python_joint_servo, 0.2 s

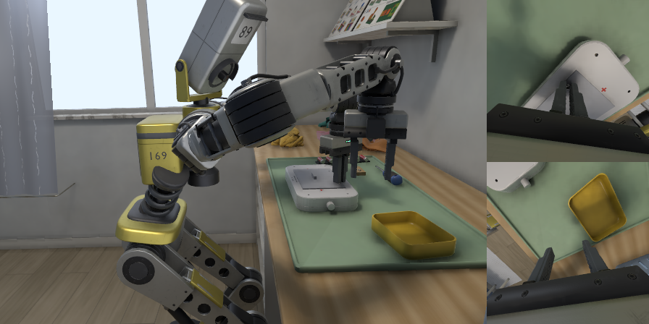R joints 134 61 -114 103 113 -101 -35, 398 -311 163, -1 0 -100, 96 -28 -1, 52. L joints 97 4 -85 83 96 -97 20, 412 -58 69, 0 0 -100, -87 -49 0, 8. Torso joints 231. Base. Camera 136 -999 383, 1 96 -27, 100 -2 -2
right.servo_j([2.338, 1.072, -1.983, 1.790, 1.978, -1.767, -0.605])
right.gripper.move(0.052)
left.servo_j([1.693, 0.061, -1.476, 1.456, 1.682, -1.687, 0.350])
left.gripper.move(0.008)
torso.move(0.231)
base.move(0.000, 0.000, 0.000)

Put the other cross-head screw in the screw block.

left.servo_j([1.702, 0.060, -1.468, 1.452, 1.688, -1.697, 0.349])
left.gripper.move(0.000)
